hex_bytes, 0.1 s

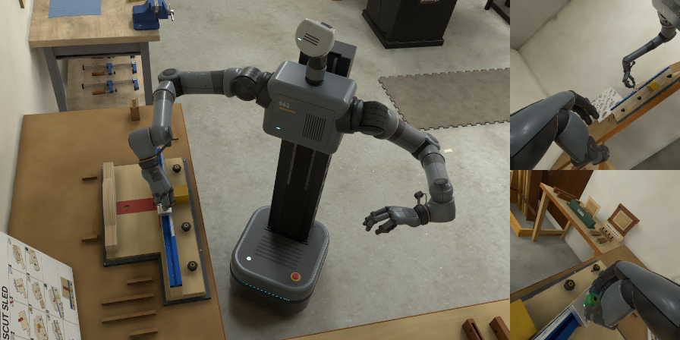R -195 1303 1077, 1 100 -3, 54 -3 -84, 20, tips 17 29 123, 25 66 124, 6 64 124, -14 43 56. L 480 1248 967, -65 74 -15, 72 67 17, 49, tips 17 -14 123, 27 -79 124, 6 -79 124, -13 -40 67. Base. Camera 1454, 6 72 69, 100 -8 0

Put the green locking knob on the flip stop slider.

800800800800800800F4F8008008008008008008008008008008008008008008008008008007E2800800800800800800800800800800800800800800800
